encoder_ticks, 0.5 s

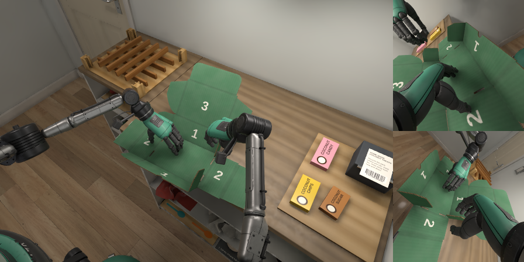R joints 72 32 -58 68 91 -73 -58, 606 -121 981, 15 -2 -99, 13 99 -1, 40, tips 15 20 124, 21 74 125, 4 74 125, -13 74 122, -27 77 109. L joints 58 26 -50 67 83 -74 -59, 560 93 879, 0 -1 -100, -11 99 -1, 94, tips 16 7 124, 21 -106 124, 4 -99 127, -13 -107 122, -28 -103 103. Torso joints 291. Base. Camera 220 -337 1610, 49 39 -78, 57 -82 -5
2872,2409,1390,2821,3078,1217,1383,40,15,20,124,21,74,125,4,74,125,-13,74,122,-27,77,109,2702,2348,1484,2815,2997,1201,1371,94,16,7,124,21,-106,124,4,-99,127,-13,-107,122,-28,-103,103,291,0,0,2048

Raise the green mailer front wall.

2865,2419,1392,2841,3073,1225,1403,40,15,19,124,21,74,125,4,74,125,-13,74,122,-27,76,109,2656,2370,1462,2980,2944,1226,1514,96,15,12,123,21,-106,124,4,-106,126,-12,-106,122,-28,-105,103,292,0,0,2048
